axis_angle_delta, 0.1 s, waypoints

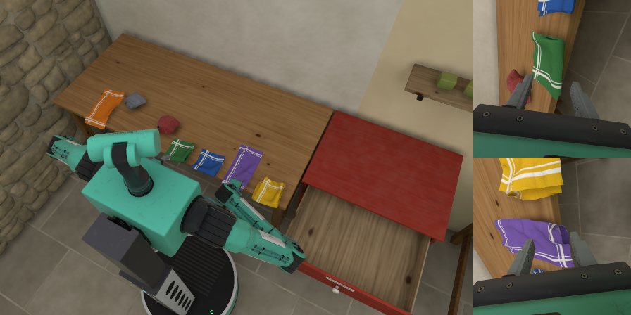R 412 -140 870, 56 0 -83, -83 0 -56, 56. L 383 262 866, 82 0 -57, -57 -2 -82, 59. Base. Camera -223 -524 2385, 45 27 -85, 47 -88 -4

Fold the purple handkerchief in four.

right position: -1.6 2.6 -0.4; rotation: -0.01 -1.00 0.00 6.9; gripper: 5.9
left position: 0.1 -0.1 0.0; rotation: 0.06 0.98 0.20 0.8
base: 0.0 0.0 0.0
